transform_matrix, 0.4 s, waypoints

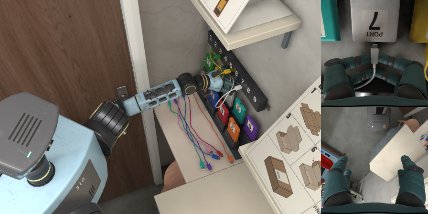R 330 -81 565, 0 0 -100, 0 100 0, 112, tips 19 -66 131, 19 66 131, -19 66 131, -19 -66 131. L 289 763 239, 66 70 -26, -73 68 -1, 6, tips 19 11 107, 19 -11 107, -19 -5 109, -19 5 108. Base. Camera 502 -124 1240, -34 50 -80, 87 49 -6
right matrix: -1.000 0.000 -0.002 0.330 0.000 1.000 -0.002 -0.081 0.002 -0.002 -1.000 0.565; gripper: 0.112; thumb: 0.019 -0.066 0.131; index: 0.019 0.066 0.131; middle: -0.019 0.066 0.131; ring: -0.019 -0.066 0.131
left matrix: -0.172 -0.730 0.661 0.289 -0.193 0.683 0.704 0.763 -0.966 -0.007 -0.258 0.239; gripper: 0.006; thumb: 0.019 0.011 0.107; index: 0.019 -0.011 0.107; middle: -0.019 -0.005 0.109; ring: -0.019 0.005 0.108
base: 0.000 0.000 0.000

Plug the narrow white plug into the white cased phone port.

right matrix: -1.000 0.000 -0.002 0.331 0.000 1.000 -0.002 -0.081 0.002 -0.002 -1.000 0.565
left matrix: -0.173 -0.730 0.662 0.290 -0.193 0.684 0.704 0.764 -0.966 -0.006 -0.259 0.237; gripper: 0.000; thumb: 0.019 0.000 0.098; index: 0.019 0.006 0.092; middle: -0.019 0.014 0.090; ring: -0.019 -0.014 0.090
